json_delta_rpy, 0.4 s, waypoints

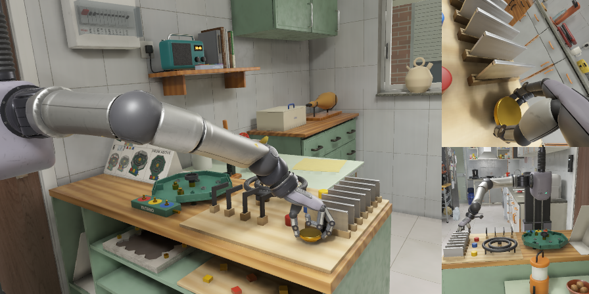R 421 -589 34, -1 0 -100, 52 -85 0, 43, tips 13 12 104, 21 67 105, 5 67 105, -8 34 52. Base. Camera -231 -916 390, 74 65 -20, 65 -76 -8

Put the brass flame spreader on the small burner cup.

{"arm": {"position": {"x": 18.9, "y": 71.4, "z": 65.4}, "rotation": {"roll": -0.1, "pitch": -0.3, "yaw": 12.6}, "grip": 0.36, "thumb": {"thumb_x": -0.2, "thumb_y": 5.5, "thumb_z": -0.6}, "index": {"index_x": -1.1, "index_y": -4.1, "index_z": -0.5}, "middle": {"middle_x": 0.0, "middle_y": -4.6, "middle_z": -0.3}, "ring": {"ring_x": 0.0, "ring_y": 0.5, "ring_z": -3.3}}, "base": {"forward": 0.1, "left": 0.1, "turn_left": 0.0}}
